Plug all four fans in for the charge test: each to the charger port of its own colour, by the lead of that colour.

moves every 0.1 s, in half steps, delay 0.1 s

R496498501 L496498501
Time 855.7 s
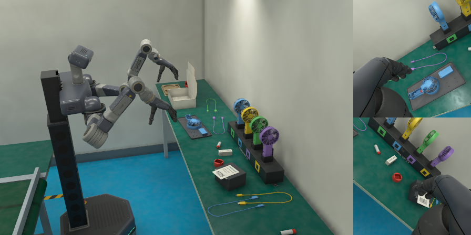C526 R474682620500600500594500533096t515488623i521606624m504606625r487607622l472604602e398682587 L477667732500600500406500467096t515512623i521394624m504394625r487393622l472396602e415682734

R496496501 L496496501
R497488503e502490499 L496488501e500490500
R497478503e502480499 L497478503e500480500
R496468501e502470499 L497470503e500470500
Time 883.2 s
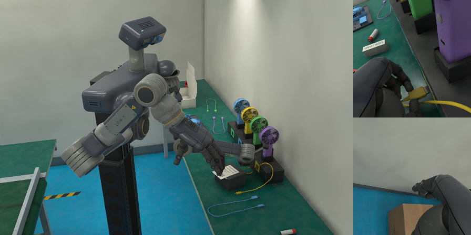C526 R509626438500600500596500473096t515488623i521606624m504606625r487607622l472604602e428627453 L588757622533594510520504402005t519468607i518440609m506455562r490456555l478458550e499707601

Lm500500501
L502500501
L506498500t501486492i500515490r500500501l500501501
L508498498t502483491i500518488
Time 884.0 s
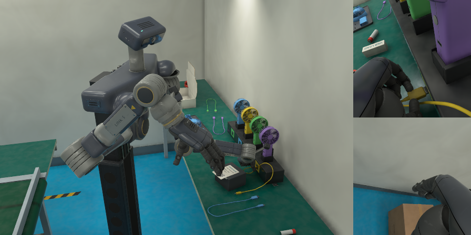C526 R509626438500600500596500473096t515488623i521606624m504606625r487607622l472604602e428627453 L589757622532594510521504402005t518468607i518440609m506454562r490457556l478458551e501706600

L513498502
L515498502
hold
hold
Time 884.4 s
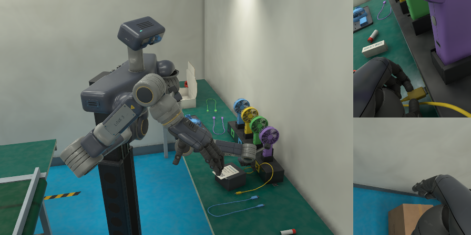C526 R509626438500600500596500474096t515488623i521606624m504606625r487607622l472604602e428627453 L590757622533594511521504402005t518467607i518440609m506454562r490457556l478458551e502706600

hold
hold
Lt502474483i506525482
hold
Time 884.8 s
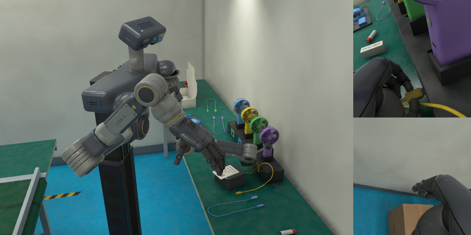C526 R509626438500600500596500474096t515488623i521606624m504606625r487607622l472604602e428627453 L591757622532594510521504402005t519467607i518440609m506454562r490457556l478458551e502706600

hold
L507498502
L509498502
L511496503
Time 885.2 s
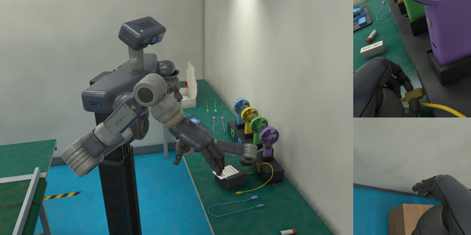C526 R509626438500600500596500474096t515488623i521606624m504606625r487607622l472604602e428627453 L591757622532594511521504402005t518467607i518440609m506454562r490457556l478458551e502705600

hold
L509498502
L509500502498502499500
hold
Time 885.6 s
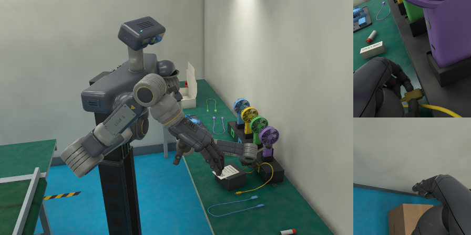C526 R509626438500600500596500474096t515488623i521606624m504606625r487607622l472604602e428627453 L591757623532594510521503402005t517467607i518440609m506454562r490457556l478458551e502705600

hold
hold
L502498501t504476484i506524482m500501501l500500501
L499498502500500500500t503487492i503514490m500501505r500502504
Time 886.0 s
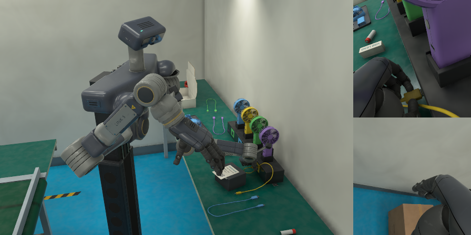C526 R509626438500600500596500474096t515488623i521606624m504606625r487607622l472604602e428627453 L591757623533594510520503402005t516467607i518440610m506455562r490457556l478458551e502705600

Lt501500498i500499497m500502510r500504506l500501504
L498500501t501507500i500492498m500500508r500502509l501502505
L492500500498502492500t500509501i499491499r500501506l501502507
L485500500498504484500i499492500m500500502r500499503
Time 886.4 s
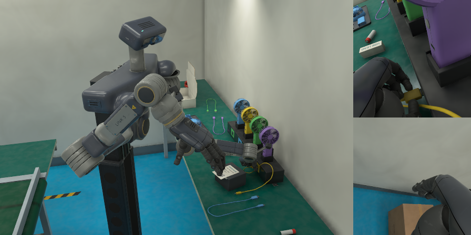C526 R509626438500600500596500473096t515488623i521606624m504606625r487607622l472604602e428627453 L591757623533594510520503402010t517470606i518435607m506456571r490460563l478460555e502706600

L483502499499502488500t500502500i499498500m500501503r500500502l500501503
L485502498
hold
Li500501500
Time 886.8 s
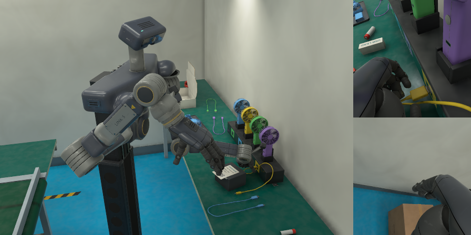C526 R509626438500600500596500474096t515488623i521606624m504606625r487607622l472604602e428627453 L588757622540591508519501402016t517475607i517431607m506457574r490460566l479461559e496708603

hold
hold
L495502504498500499500
L495504504
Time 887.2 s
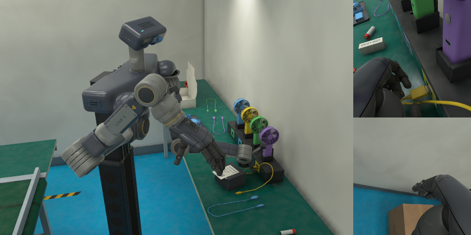C526 R509626438500600500596500474096t515488623i521606624m504606625r487607622l472604602e428627453 L588757622540591508519501402015t517475607i517432607m506457574r490460566l478461559e496708603

hold
hold
Lt500496499i500504500
hold
Lt500496500i500505500
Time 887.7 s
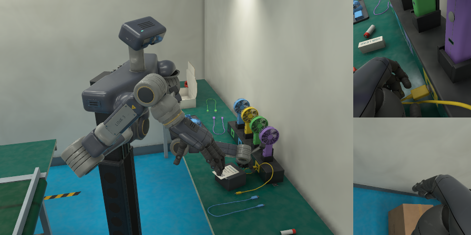C526 R509626438500600500596500474096t515488623i521606624m504606625r487607622l472604602e428627453 L588758622540591508519500402014t517474607i517433607m506457574r490460566l478461559e495708604

Li500505500
Lt500498500i500505500
Lt500498500i500505500
Lt500497500i500505500
